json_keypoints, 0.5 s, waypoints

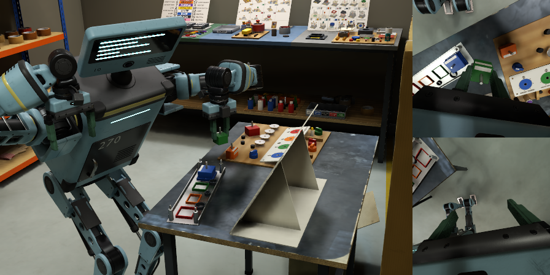R 342 -323 278, 0 0 -100, 0 -100 0, 110. L 394 220 130, -1 1 -100, 29 96 1, 39. Base. Camera 1480 -999 776, -64 67 -37, 74 67 -4
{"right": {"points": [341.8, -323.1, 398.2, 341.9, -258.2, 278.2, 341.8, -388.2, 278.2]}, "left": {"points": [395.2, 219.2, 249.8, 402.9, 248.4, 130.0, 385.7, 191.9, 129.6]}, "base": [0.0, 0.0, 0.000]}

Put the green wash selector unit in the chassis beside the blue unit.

{"right": {"points": [341.6, -323.2, 397.8, 341.6, -258.1, 277.8, 341.6, -388.1, 277.7]}, "left": {"points": [435.8, 88.2, 214.6, 427.4, 112.2, 94.8, 443.5, 65.5, 94.5]}, "base": [-0.1, -0.1, 0.000]}
